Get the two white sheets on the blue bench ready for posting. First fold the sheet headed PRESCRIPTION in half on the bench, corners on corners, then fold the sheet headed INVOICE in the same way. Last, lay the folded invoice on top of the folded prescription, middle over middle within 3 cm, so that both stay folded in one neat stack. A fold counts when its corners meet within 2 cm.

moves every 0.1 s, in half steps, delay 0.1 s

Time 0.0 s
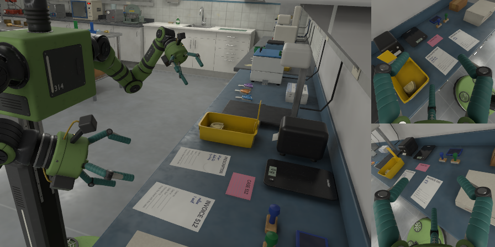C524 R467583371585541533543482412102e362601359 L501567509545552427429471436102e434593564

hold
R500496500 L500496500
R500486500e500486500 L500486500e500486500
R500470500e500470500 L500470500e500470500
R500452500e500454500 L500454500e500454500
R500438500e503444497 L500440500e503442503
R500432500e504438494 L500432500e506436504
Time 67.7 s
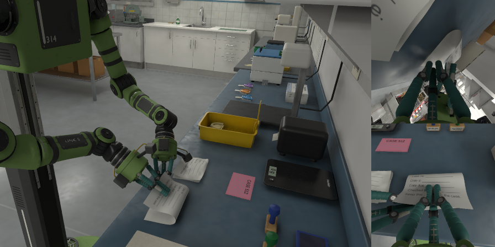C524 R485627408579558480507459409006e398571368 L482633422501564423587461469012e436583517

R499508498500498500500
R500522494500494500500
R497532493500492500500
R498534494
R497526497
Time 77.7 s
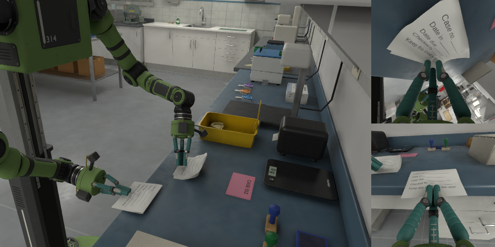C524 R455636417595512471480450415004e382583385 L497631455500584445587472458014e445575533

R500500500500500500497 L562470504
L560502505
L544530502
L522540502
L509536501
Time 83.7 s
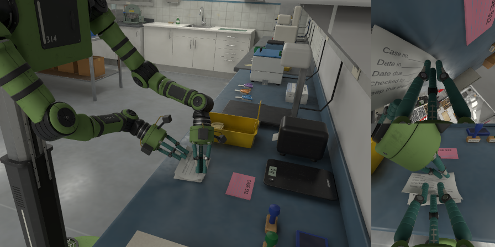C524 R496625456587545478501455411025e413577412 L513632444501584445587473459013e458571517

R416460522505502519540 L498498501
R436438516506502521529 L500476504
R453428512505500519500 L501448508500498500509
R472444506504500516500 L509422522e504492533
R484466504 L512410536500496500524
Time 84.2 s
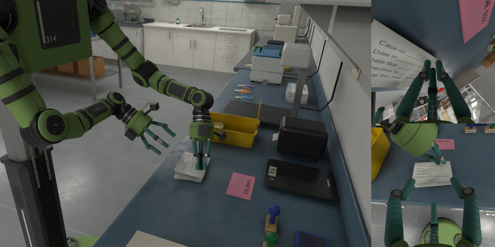C524 R482616460580557480506459409080e408580408 L513627445501584445587472460018e458571519

L517410560500492500500
L519414578501490502520
L523420592501488502500
L524422596501488502522
L525424598500488500500
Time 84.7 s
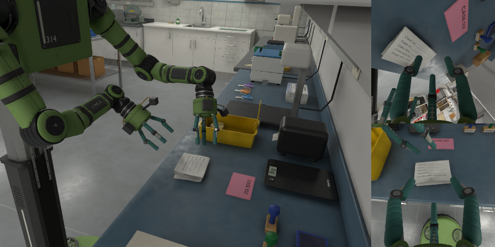C524 R481613460578559480507460409080e408580407 L516610459504584446590473465057e458567530

L526424595500488500500
L520442574
hold
L504488516
hold
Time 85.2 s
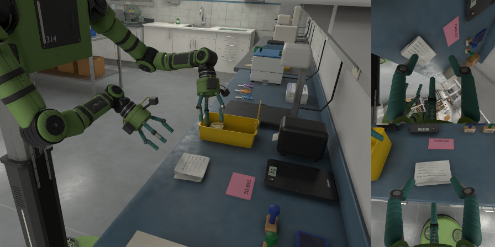C524 R481613460578559480507460409080e408580407 L520598474508584446592473471070e458562542

hold
hold
hold
hold
hold
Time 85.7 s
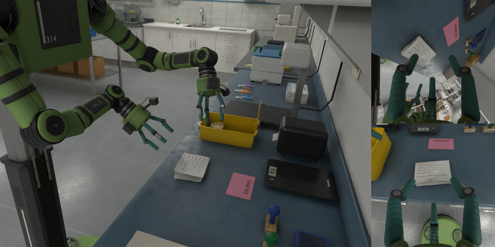C524 R481613460578559480507460409080e408580407 L520598474508584446592473471070e458561542

hold
hold
hold
hold
hold
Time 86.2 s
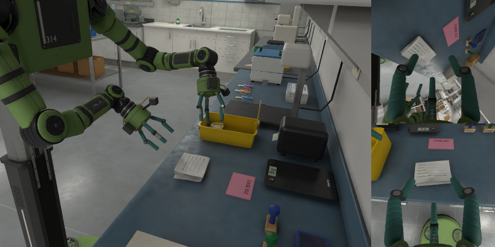C524 R481613460578559480507460409080e408580407 L520598474508584446592473471070e458561542

done
